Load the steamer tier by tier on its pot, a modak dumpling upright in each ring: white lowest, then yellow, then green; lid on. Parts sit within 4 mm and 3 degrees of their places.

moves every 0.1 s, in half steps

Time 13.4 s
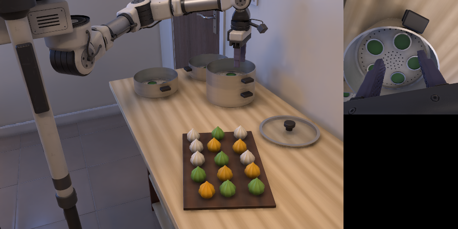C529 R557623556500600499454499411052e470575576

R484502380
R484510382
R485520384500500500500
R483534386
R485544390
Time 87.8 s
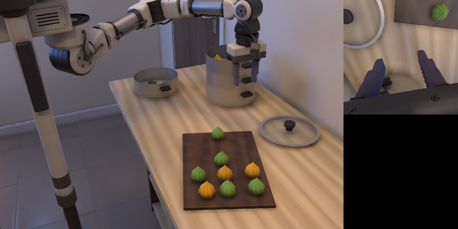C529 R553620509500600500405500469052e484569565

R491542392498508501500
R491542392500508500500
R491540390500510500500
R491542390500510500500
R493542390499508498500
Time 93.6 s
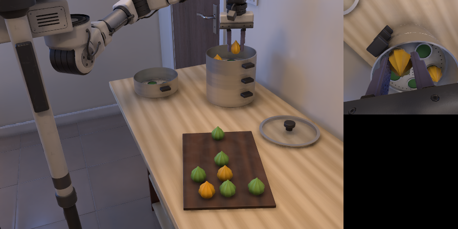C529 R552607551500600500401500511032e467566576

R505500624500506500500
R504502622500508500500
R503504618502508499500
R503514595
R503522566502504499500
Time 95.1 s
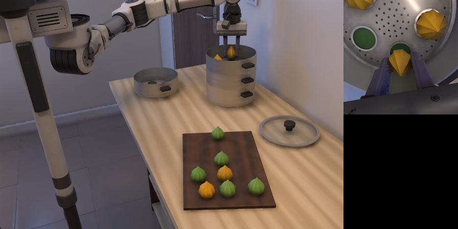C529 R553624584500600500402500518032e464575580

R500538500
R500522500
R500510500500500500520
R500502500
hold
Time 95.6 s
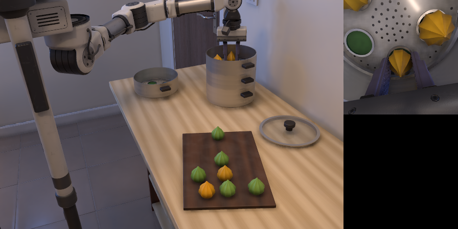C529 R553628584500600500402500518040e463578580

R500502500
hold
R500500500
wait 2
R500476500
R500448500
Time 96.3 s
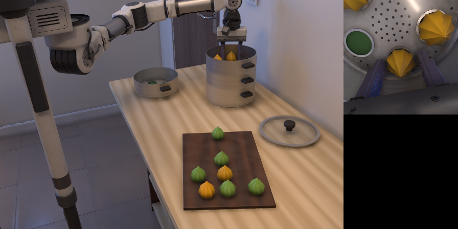C529 R553628584500600500402500518052e463577580

R501416496
R497408484
R493426454500504500500
R486458423
R482484397500506500500e493498504
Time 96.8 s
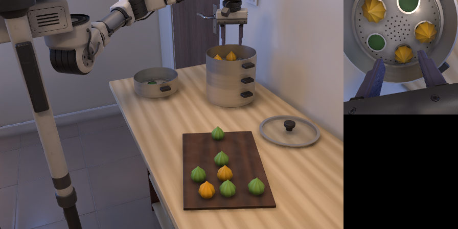C529 R552610576500600500402500519052e463568579

R482494387498506501500
R480500381498506501500
R479502379499506502500
R479506379501506502500
R480510381498506501500
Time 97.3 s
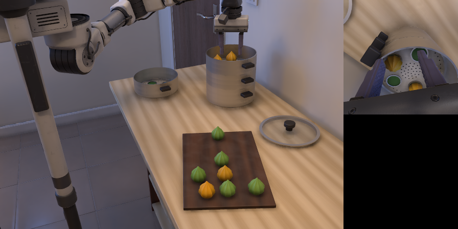C529 R547609550500600500403500524052e464568578

R480522383498506501500
R481532385498506501500
R482538387500506500500
R482540387498506501500
R480542387498506501500
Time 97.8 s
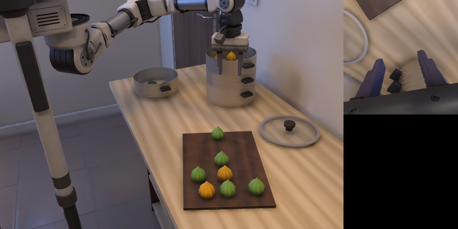C529 R542617518500600500404500529052e472570574

R482542387498506501500
R482540389500506500500
R482540387500506500500
R480540387500506500500
R480542387498506501500
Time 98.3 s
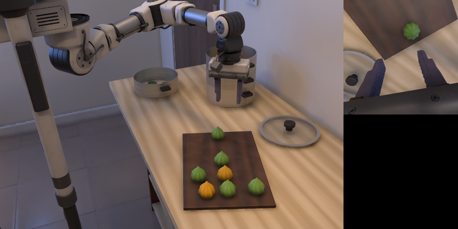C529 R538626492500600501406500534052e486573564

R480542389498506501500
R482542389500506500500
R482540387500506500500
R482540387500506500500e556524421
R480540389498506501500
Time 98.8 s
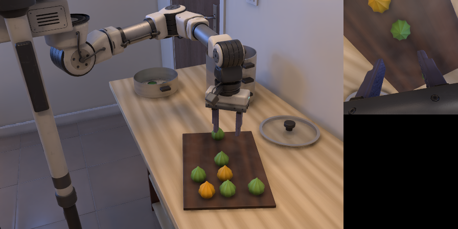C529 R532637461500600501408500539052e501577546

R481540393498506501500
R484534411
R489526432499504498500
R494514464
R498506486
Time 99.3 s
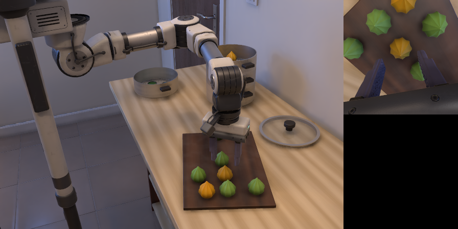C529 R529645441500600500410500543052e509581529

hold
hold
hold
R501520502
R499542504
R499556504
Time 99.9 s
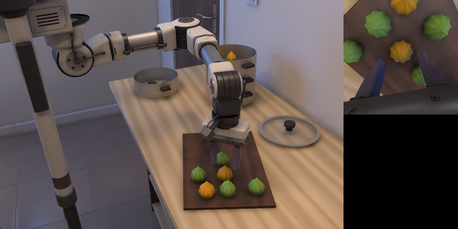C529 R529649441500600500409500543052e509583529

R499550502
R500538500
R500524500
R500512500
hold
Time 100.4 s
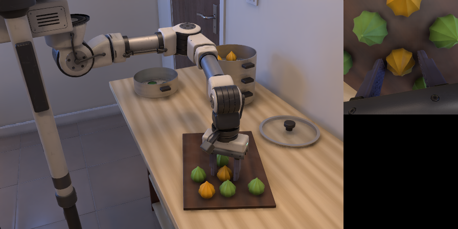C529 R529657442500600500410500543052e509587529

hold
R500500500500500500478
hold
hold
hold
hold
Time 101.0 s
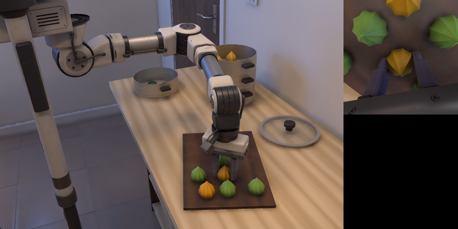C529 R529658442500600500409500543036e509587529

hold
hold
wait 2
R501478502
R501452504
R502424520500504500500
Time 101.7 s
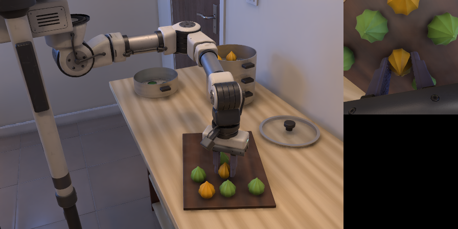C529 R529653442500600500409500542032e509585530

R504412541500508500500
R508420571500508500500e470464563
R510438591500508500500e460478578
R512454605501508502500
R510458607501510502500
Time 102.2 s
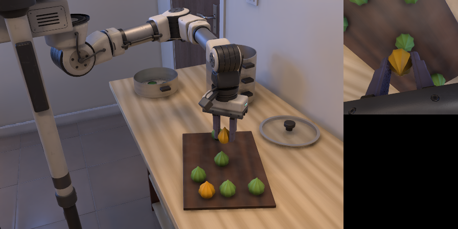C529 R530637457500600500412501548032e501577546

R510460607500510500500
R510460607500510500500
R511462609502508499500
R511462609502508499500
R511460609500508500500
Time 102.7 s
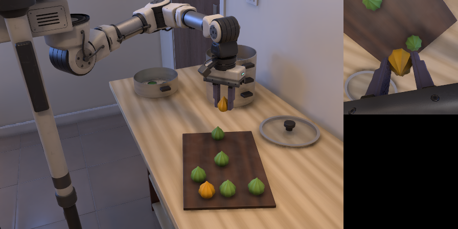C529 R533626487500600500417500556032e486573564

R511460609500510500500
R511460609500510500500
R510462607502508501500
R512460607502508499500
R512460607502508499500
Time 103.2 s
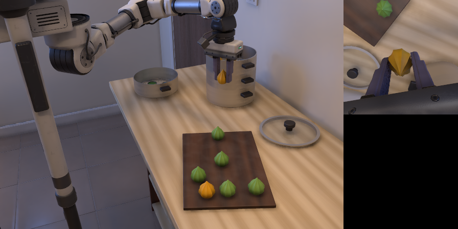C529 R536616514500600500421500562032e471571575

R511460609500510500500e448468521
R511462609500510500500e451462516
R512468611502510499500
R512476611502508499500
R512488613500508500500
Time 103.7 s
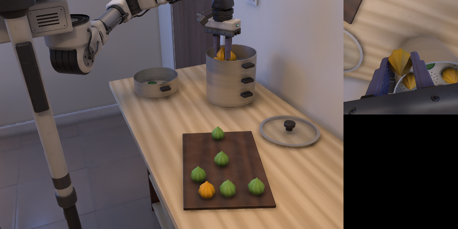C529 R539607542500600500427500568032e459565580

R512498611500508500500
R507512590502508499500
R505522561502506499500
R503518530
hold
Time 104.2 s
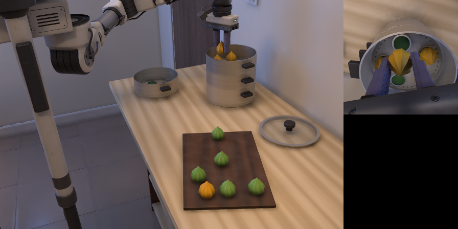C529 R541610561500600499431500572032e455568582

hold
hold
hold
R502528499
R502558499
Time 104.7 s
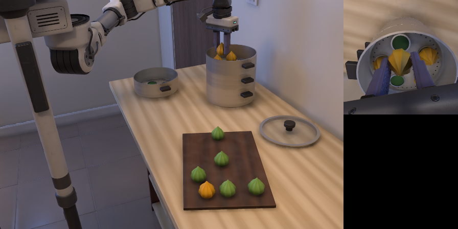C529 R541613561500600500431500572032e455569583

R502576499
R502570499
R499556498
R500538500
R500522500
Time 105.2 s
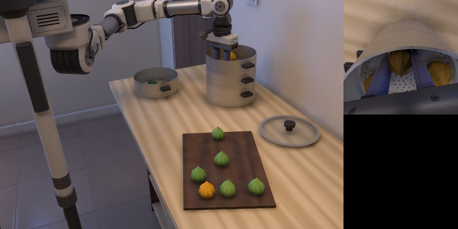C529 R541627561500600500431500572032e454577584

R500510500500500500520
hold
hold
R500500500
hold
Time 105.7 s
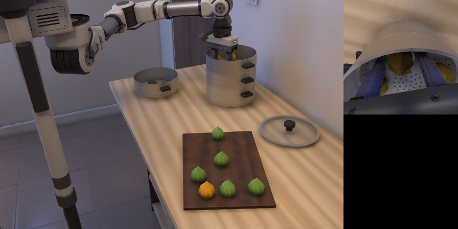C529 R541628561500600500431500572052e454577584

hold
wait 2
R500478500
R499452498
R499420496500498500500
R499410488500492500500
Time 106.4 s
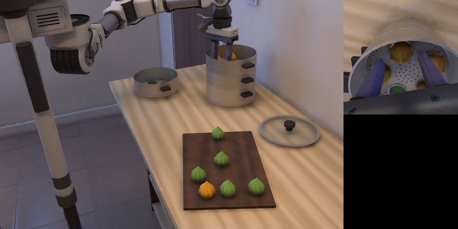C529 R541617561500600500430500572052e454573583

R493426462500484500500
R486456431500474500500
R481482406501468502500
R481498393500464500500
R480512387498464501500
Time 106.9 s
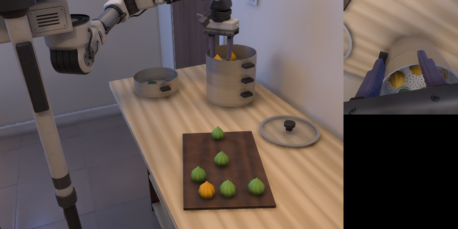C529 R538609543500600501416500555052e457565581

R480522387498462501500
R478530390498462501500
R480534389498462501500
R479534392498464501500
R479532392498462501500
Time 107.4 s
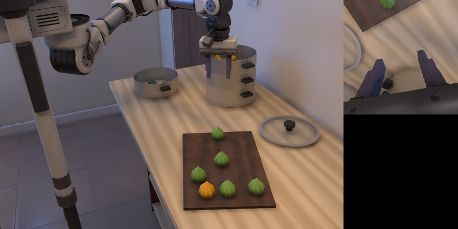C529 R532617513500600500403500523052e466563576

R479532392500462500500
R481532391500462500500
R481534391498464501500
R478534390498462501500
R478534390498462501500
